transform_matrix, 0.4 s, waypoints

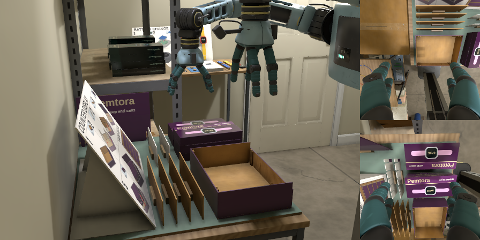R 548 -221 220, 0 0 -100, -100 1 0, 112, tips 19 -66 131, 19 66 131, -19 66 131, -19 -66 131. L 504 176 331, 0 0 -100, 0 -100 0, 112, tips 19 66 131, 19 -66 131, -19 -66 131, -19 66 131. Base. Camera 822 909 525, -19 -92 -34, -98 21 -2
right matrix: -0.005 -1.000 -0.001 0.548 -1.000 0.005 0.002 -0.221 -0.002 0.001 -1.000 0.220; gripper: 0.112; thumb: 0.019 -0.066 0.131; index: 0.019 0.066 0.131; middle: -0.019 0.066 0.131; ring: -0.019 -0.066 0.131
left matrix: 1.000 0.001 -0.004 0.504 0.001 -1.000 0.001 0.176 -0.004 -0.001 -1.000 0.331; gripper: 0.112; thumb: 0.019 0.066 0.131; index: 0.019 -0.066 0.131; middle: -0.019 -0.066 0.131; ring: -0.019 0.066 0.131
base: 0.000 0.000 0.000

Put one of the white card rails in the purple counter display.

right matrix: -0.005 -1.000 0.001 0.547 -1.000 0.005 0.002 -0.221 -0.002 -0.001 -1.000 0.221
left matrix: 1.000 0.000 -0.003 0.503 0.000 -1.000 0.000 0.176 -0.003 0.000 -1.000 0.332
base: 0.075 -0.002 0.021
